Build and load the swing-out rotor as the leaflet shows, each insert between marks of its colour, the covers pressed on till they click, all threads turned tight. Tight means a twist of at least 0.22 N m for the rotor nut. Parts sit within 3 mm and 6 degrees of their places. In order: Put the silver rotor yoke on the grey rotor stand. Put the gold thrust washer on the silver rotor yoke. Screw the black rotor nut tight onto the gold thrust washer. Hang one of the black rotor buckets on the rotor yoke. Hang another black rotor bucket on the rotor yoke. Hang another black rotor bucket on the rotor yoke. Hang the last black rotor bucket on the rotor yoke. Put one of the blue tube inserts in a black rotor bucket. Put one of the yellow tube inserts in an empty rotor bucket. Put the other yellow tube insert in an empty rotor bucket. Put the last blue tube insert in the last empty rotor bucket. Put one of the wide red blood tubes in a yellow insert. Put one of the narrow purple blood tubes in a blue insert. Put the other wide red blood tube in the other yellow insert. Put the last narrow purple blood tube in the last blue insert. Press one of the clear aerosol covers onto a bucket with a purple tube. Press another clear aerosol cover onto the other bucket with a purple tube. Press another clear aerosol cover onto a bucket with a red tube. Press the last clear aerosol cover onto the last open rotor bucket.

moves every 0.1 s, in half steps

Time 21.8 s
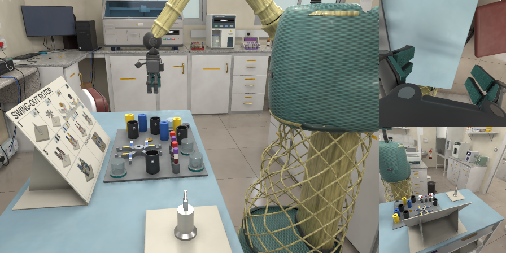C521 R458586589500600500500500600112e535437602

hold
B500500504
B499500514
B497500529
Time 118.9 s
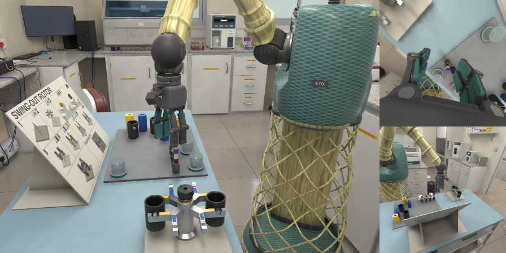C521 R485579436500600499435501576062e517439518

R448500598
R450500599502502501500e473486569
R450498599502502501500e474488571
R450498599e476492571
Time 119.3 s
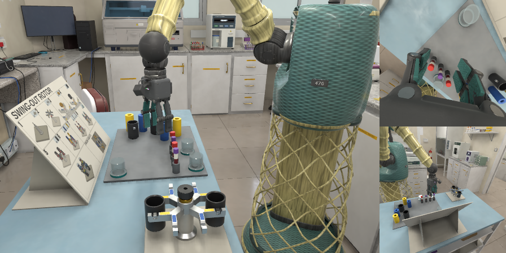C521 R474579457500600499436501577062e511436534

R450500596502502501500e479494570
R450500596
R448502598502502501500
R448504598
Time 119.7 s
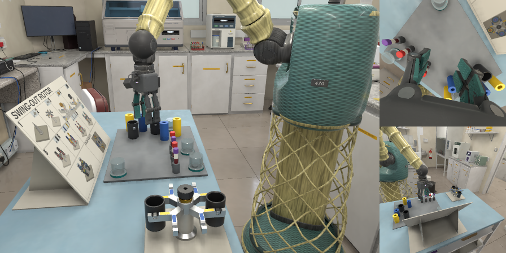C521 R463579478500600499437500578062e506435550

R451508597502502501500
R451512597e480510566
R450518596503502499500
R453524591
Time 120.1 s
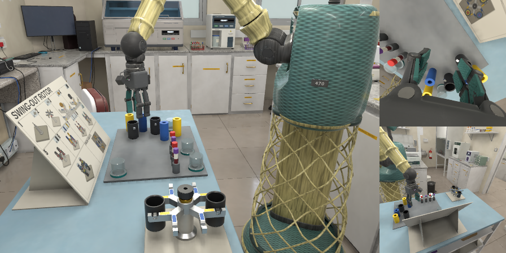C521 R452582499500600499438500578062e502437565

R457530582502502501500
R467532562
R481532538
R490524518
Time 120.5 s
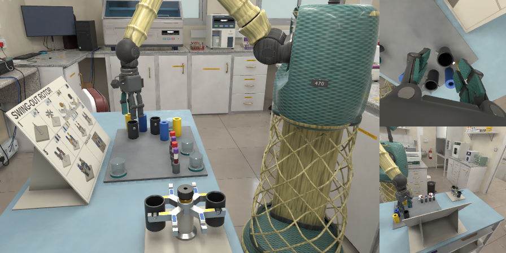C521 R445589513500600500439500579062e497441572

hold
hold
hold
hold
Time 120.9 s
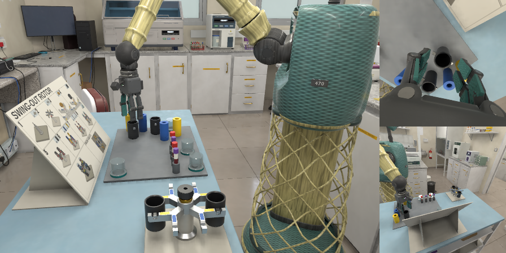C521 R444590514500600500439500579062e497441571

R500508500
R501518503
R502522501e487514498
R502522501
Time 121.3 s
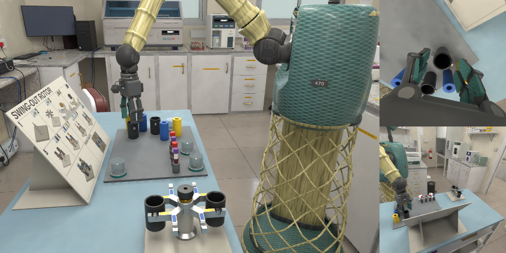C521 R444593514500600500439500579062e495443570

R502518501
R501514498
hold
hold
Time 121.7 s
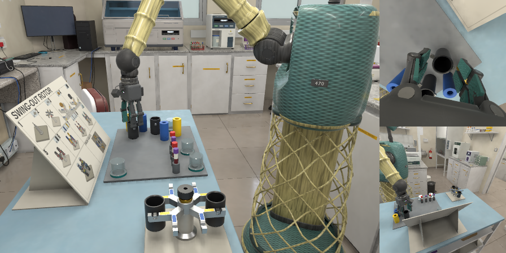C521 R444597514500600500439500579062e494445569

R502498501500502500460
R502498501500502500460
R501498498500500500460
R501498498500500500460
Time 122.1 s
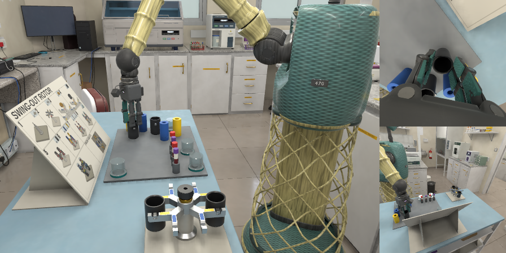C521 R444597514500600500439500579042e494445569

R500500500500500500490
R502500501500500500490
R502500501500500500490
hold
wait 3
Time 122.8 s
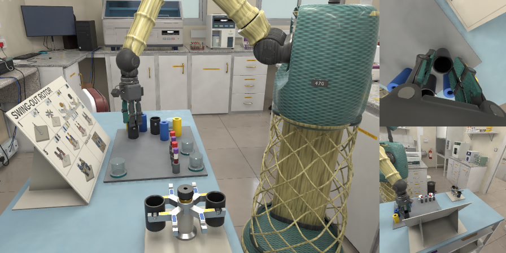C521 R444597514500600500439500579042e494445569

R501484498
R502466497
R506440487500496500500
R512422475500494500500
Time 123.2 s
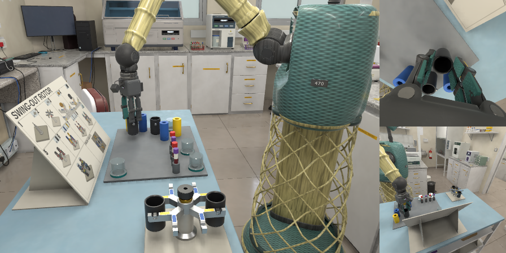C521 R444590513500600500438500579042e497441571

R517414456500490500500e534466514
R520414441500486500500e530472506
R524426432500484500500e524478492
R528434423500482500500e520482482
